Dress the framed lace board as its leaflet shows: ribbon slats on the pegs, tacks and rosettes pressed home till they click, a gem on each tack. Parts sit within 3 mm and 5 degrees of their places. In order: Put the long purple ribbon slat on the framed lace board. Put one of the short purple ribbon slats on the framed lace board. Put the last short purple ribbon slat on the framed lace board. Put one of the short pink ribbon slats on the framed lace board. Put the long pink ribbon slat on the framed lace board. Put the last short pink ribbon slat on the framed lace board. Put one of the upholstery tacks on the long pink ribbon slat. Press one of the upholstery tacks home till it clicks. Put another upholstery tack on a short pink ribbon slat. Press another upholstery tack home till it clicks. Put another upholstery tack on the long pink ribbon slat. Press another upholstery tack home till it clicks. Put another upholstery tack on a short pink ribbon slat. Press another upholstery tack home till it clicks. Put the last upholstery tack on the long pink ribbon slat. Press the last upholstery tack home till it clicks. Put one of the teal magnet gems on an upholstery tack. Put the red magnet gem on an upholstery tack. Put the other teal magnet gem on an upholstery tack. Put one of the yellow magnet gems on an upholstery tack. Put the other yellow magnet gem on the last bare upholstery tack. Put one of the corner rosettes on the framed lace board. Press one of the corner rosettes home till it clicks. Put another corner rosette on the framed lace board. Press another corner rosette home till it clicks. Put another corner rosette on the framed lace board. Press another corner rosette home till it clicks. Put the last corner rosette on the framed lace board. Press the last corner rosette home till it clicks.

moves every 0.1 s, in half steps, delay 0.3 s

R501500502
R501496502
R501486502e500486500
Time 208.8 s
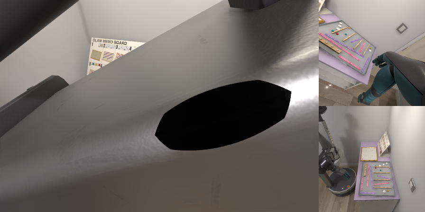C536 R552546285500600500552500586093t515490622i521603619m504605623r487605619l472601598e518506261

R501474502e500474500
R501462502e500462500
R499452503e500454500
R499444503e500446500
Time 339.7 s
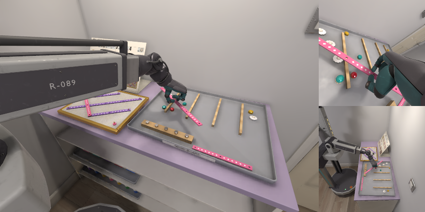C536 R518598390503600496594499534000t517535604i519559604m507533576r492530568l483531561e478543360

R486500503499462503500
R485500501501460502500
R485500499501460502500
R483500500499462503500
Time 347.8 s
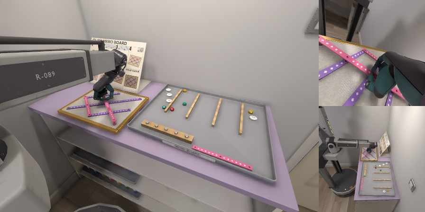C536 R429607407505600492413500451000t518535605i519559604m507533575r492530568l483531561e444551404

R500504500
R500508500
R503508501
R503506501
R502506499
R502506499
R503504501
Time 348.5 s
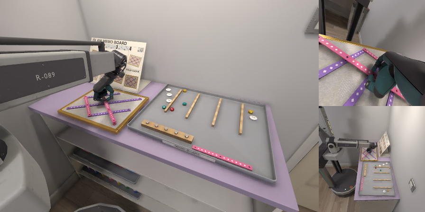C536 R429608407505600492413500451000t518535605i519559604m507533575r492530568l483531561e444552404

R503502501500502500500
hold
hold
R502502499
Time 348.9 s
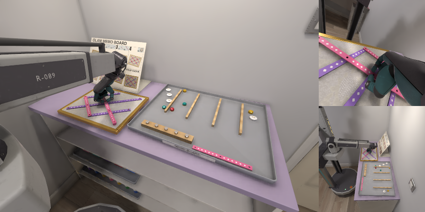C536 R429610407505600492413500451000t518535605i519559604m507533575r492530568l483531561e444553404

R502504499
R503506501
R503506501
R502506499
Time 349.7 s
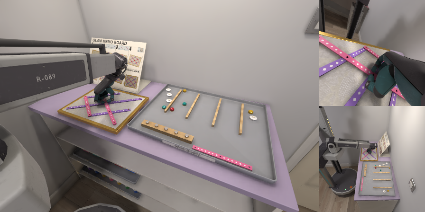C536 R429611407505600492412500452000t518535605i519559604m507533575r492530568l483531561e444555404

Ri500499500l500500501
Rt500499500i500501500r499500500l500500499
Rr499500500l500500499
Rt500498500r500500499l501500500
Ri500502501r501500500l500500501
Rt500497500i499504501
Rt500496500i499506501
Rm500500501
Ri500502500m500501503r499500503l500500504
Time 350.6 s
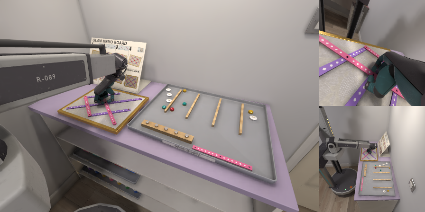C536 R429612407505600492412500452000t518533604i519561604m507533575r492530568l482531560e444555404

Rr499500505l500501505
Rm500501503r499500506
Rt499501500m500501503r500500505l500500505
Rm500501503r500501503l500500505
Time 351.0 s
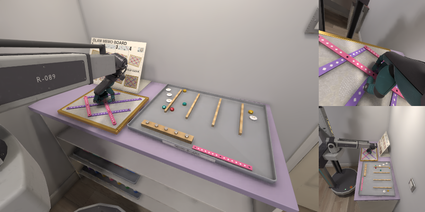C536 R429612407505600492412500452005t518529604i518566605m507533577r492530570l482531563e444555404

Rm500501503r500501502
R502498499m500501503r499501502
R502494499m500501503l500501502
R502488499m500501503
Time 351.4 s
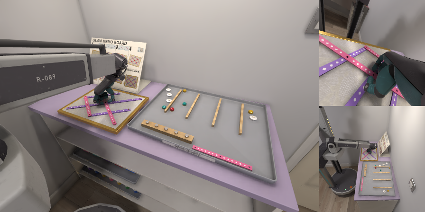C536 R429612407505600492412500452005t517530604i518566605m507534581r492530576l482531568e444555404

R503482501m500501503
R503476501
R502464499m500501502
R502450499
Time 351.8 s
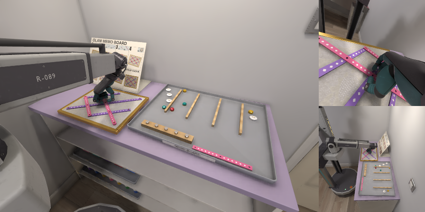C536 R429610407505600491412500452005t517530604i518566605m507535584r491531578l481532570e444554404

R502444499
R502446499
R502466499
hold
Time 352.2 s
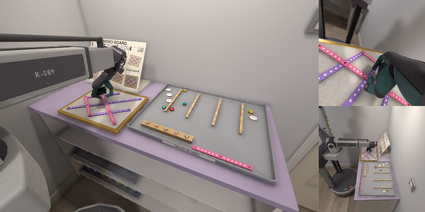C536 R429601407505600492412500452005t517530604i518566605m507536586r491531578l481532570e444548404

hold
hold
Rt504501501i499503502m499500502
Rt524513503i498521508m499507515r500503505l500501502
Rt542530496i500547506m496547536r497522529l497507514
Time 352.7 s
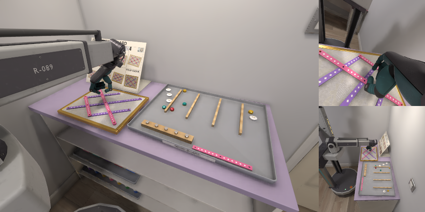C536 R429596407505600492412500452005t517530604i518566605m507536586r491531578l481532570e444542404

Rt544547483i507565489m497586527r492571537l487536531
Rt524554471i507550484m499597499r492597515l480573519
Rt500548469i508528483r495586487l482578495
Rt488530481i505510491m502529483l487553481
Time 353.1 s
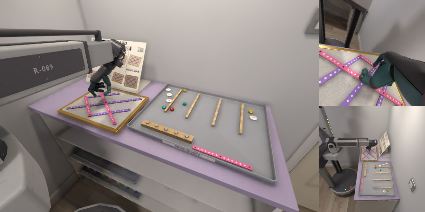C536 R429596407505600492412500452016t549548606i517598614m503560615r489541597l479536579e444542404

Rt493511493i502500500m501506495
Rt496496504i495479517m500485510r500497503l498504496
Rt494479512i490448528m499439518r501462521l500488510
Rt483465512i493425521m501409498r505415511l509447519
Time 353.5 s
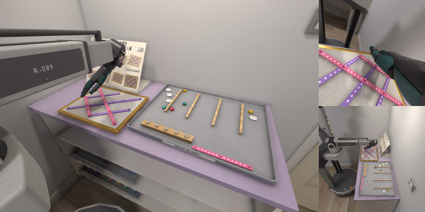C536 R429596407505600492412500452024t560602574i526638595m504643605r483637597l460617585e444542404

Rt471455503i497436508m502415472r508406484l519422498
Rt472463495i500463499m501452470r507432463l519431478
Rt480475496m500483480l516465474
Rt489489496i500497499m501495492l508490483
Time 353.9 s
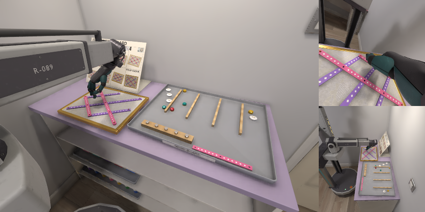C536 R429596407505600492412500452000t547578587i517577623m506569618r485579617l463587601e444542404

Rm501497494r501498494l502497492
R509500501500504500500t498498497i500495499l501499496
R520500501500516500500l501499498
R530500500501526497500
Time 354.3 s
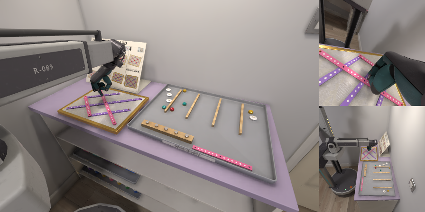C536 R429596407505600492412500452000t523546582i517554621m506538590r491532580l480533575e444542404

R538500499501532497500
R542500500501536497500t499500500
R545502501501538497500
R547502500501538496500
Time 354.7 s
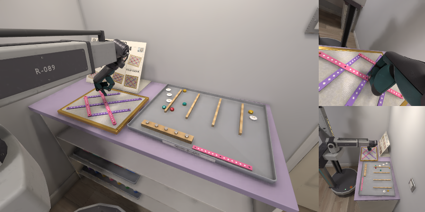C536 R433596407505600491407501464000t522545580i518550619m506537588r492532578l481532571e448542402

R547500500501540496500
R548500498501538496500
R548502498502538495500
R550502497502538495500
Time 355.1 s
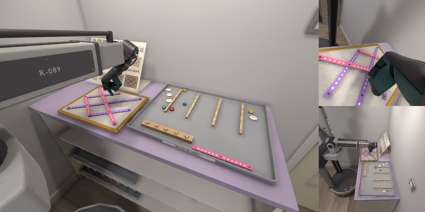C536 R442596407504599490401504490000t522545580i518550619m506537588r492532578l481532571e458541396

R549500495501538496500
R549500495501538496500
R551502494502538495500
R550502493502538495500
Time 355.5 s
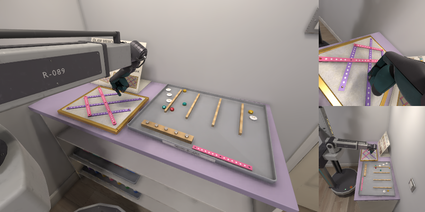C536 R451596407505599490402507519000t522545580i518550619m506537588r492532578l481532571e466541389

R550500491501538496500
R550500491501538496500
R552502490502538495500
R552502490502538493500
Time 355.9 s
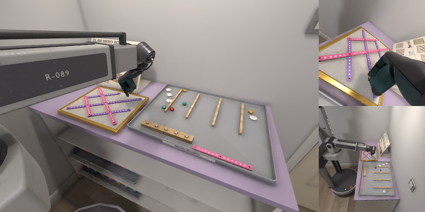C536 R462597405505599489411509545000t522545580i518550619m506537588r492532578l481532571e473540381

R551502488500538494500
R548500487501538496500
R550502486502538495500
R550502486502538493500
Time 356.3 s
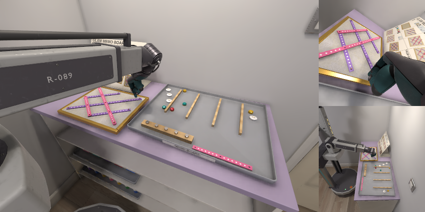C536 R472597403505599489427512568000t522545580i518550619m506537588r492532578l481532571e479540373

R548502485500538494500
R547500483500538494500
R547502483502538495500
R546502481502538493500
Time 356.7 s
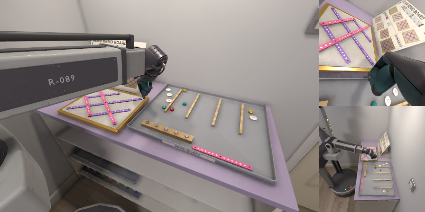C536 R482597400505599488449513585000t522545580i518550619m506537588r492532578l481532571e482540366

R545502482500538494500
R545500482500538494500
R544502480502538493500
R541502479502538493500
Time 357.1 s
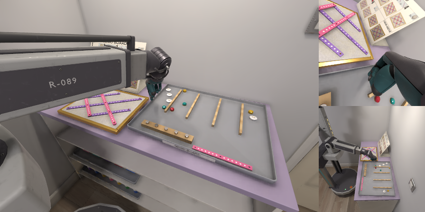C536 R492597396505599487475514596000t522545580i518550619m506537588r492532578l481532571e484539359

R539502480500536494500
R539500480500536494500
R539502478500538494500
R539502478502538493500
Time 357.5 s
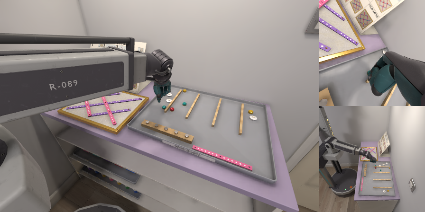C536 R501598392506599487503513599000t522545580i518550619m506537588r492532578l481532571e485540354

R537502478502538493500
R536500476500538494500
R534500475500538494500
R534502475499538492500
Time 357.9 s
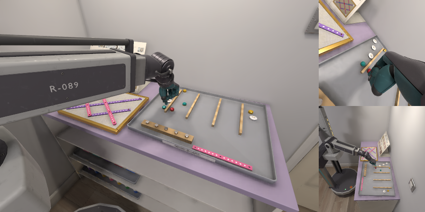C536 R509598388506599486530512595000t522545580i518550619m506537588r492532578l481532571e485540350

R532502476499538492500
R531502474500538494500
R530502472502538493500
R530502472500538494500
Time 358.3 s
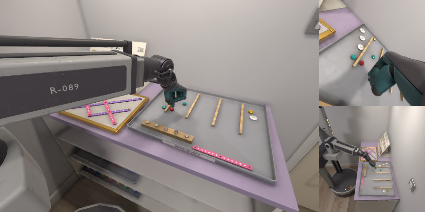C536 R516598382506599485555509583000t522545580i518550619m506537588r492532578l481532571e484540347

R529502473499538492500
R529502473499540492500
R528504471500540494500
R527502469500538494500
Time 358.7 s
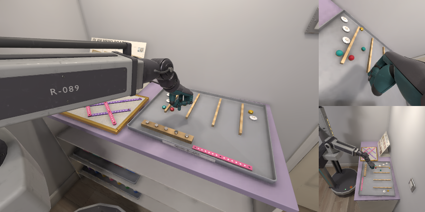C536 R522598377506599485576506565000t522545580i518550619m506537588r492532578l481532571e483541346

R526502467499538492500
R525502468499538492500
R525502468499538492500
R524502466500538494500
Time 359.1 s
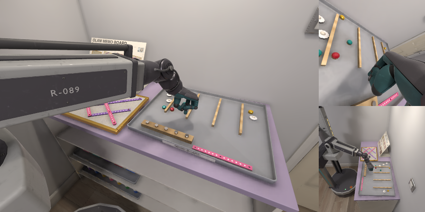C536 R528599370506599484591501541000t522545580i518550619m506537588r492532578l481532571e484542346

R524502466500538494500
R524502466500538494500
R523502464499538492500
R521502465499538492500
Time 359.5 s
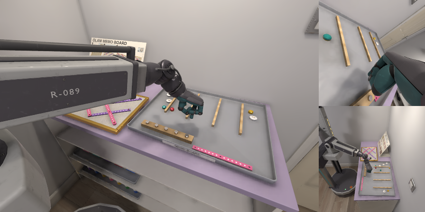C536 R533599363507598483599496515000t522545580i518550619m506537588r492532578l481532571e485544347

R521502463500538494500
R521502463500540494500
R521502463499540492500
R521502463499538492500
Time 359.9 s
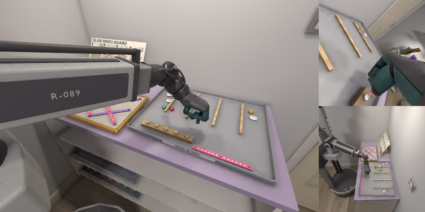C536 R537599356507598482599490488000t522545580i518550619m506537588r492532578l481532571e488545347

R520502461500536494500
R515502471501530496500
R508500487
hold
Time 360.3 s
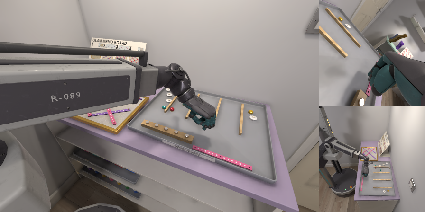C536 R541599347507598481591486461000t522545580i518550619m506537588r492532578l481532571e493547348

hold
hold
hold
hold
R501502502
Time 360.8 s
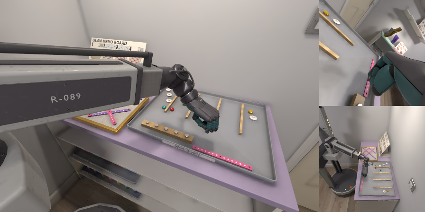C536 R543599345507598481586484452000t522545580i518550619m506537588r492532578l481532571e496548348

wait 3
R507502485501516496500
R515502469502532493500
R518502462502538493500
R518502462500538494500
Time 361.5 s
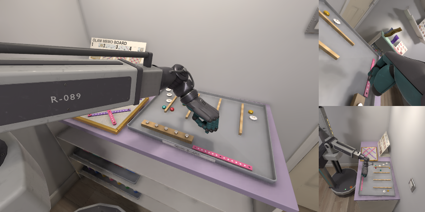C536 R543600345507598481586484452000t522545580i518550619m506537588r492532578l481532571e496548348

R516502460499538492500
R516502462501538491500
R516500462501538491500
R514500463502536493500
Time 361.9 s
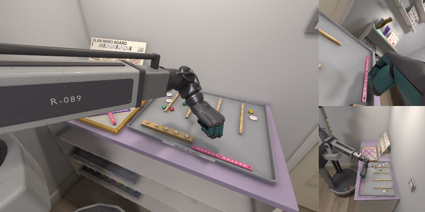C536 R546600337507598480571481432000t522545580i518550619m506537588r492532578l481532571e501549348

R513502466500534494500
R513506470500532494500
R510518480501522496500
R505530490499512498500
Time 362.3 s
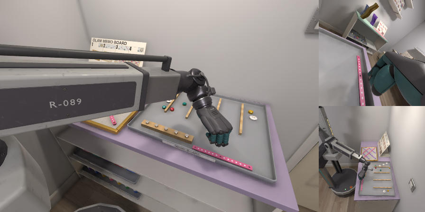C536 R549600329508598480549479416000t522545580i518550619m506537588r492532578l481532571e509550346

R501524496
R500510500500502500500
hold
hold
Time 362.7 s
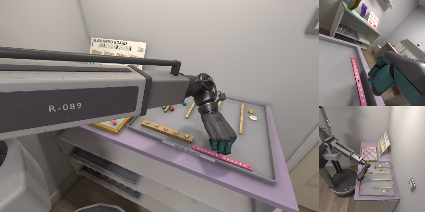C536 R551603324508597479534478409000t522545580i518550619m506537588r492532578l481532571e514554345

hold
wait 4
R505510507500502500500
R506520511498504501500
R506526511
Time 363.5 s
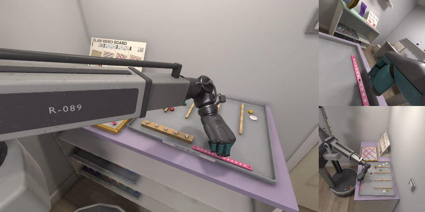C536 R550605324508597479533478408000t522545580i518550619m506537588r492532578l481532571e515555345

R502526506
R500520500
R499514498
R499512498
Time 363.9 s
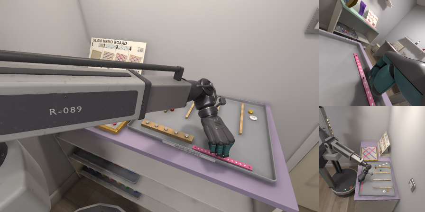C536 R551609326507597478531477408000t522545580i518550619m506537588r492532578l481532571e516558347

R500512500
R500508500
hold
hold
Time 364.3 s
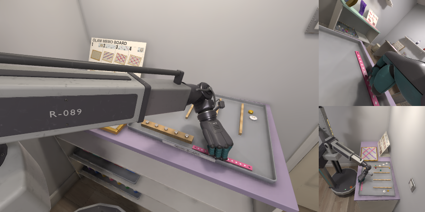C536 R551612325507597478531477408000t522545580i518550619m506537588r492532578l481532571e516561347

Ri500499500
R503502501
R503504501
R503506501
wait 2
R501504502
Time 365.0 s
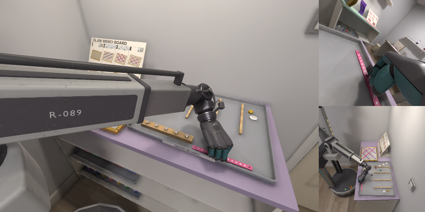C536 R551612325507597478531477408000t522545580i518550619m506537588r492532578l481532571e516562347

R501502502
R501502504
R505502507i500498499
R505502509
R506502511
R508502516i500499500
R511502519i500501500
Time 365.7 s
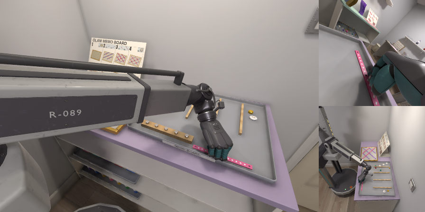C536 R551612326507597478531477408000t522545580i518550619m506537588r492532578l481532571e516562347

R512502521i500499500
R509502520
R507498513i501495499
R501492504i501496499
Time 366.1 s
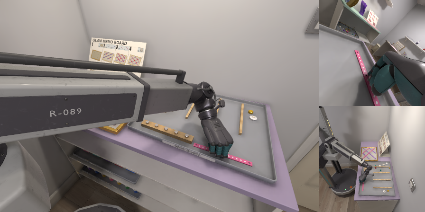C536 R553612328507597478531477408000t522545580i517552620m506537588r492532578l481532571e518562350

hold
hold
Ri500501500
hold
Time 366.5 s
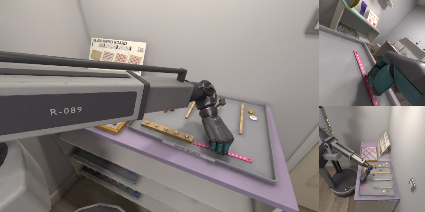C536 R554612330507597478531477408000t522545580i518549619m506537588r492532578l481532571e519561352

R500494500
R500470500
R500442500
R501428502
R501430502
R503456501
